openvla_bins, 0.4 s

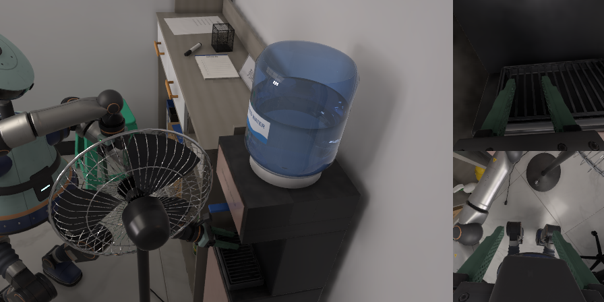R -322 54 1253, -9 79 61, -51 49 -71, 80. L 22 308 1480, 82 28 50, 25 61 -75, 43. Camera 1768, 9 -79 -61

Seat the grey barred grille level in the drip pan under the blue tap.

128 128 128 128 128 128 255 127 129 128 128 128 128 187
